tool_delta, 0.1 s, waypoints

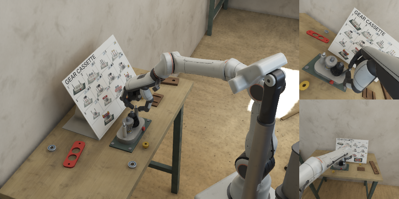R -66 1159 1405, -5 100 -5, -92 -3 39, 7, tips 25 46 154, 25 85 157, 9 63 89, -15 61 79, -31 59 72. Base. Camera 1246, 0 62 79, 100 1 0

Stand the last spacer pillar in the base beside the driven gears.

R522513478500501501514t500489501i498512500m500498508r500499504l501498504 B500500500
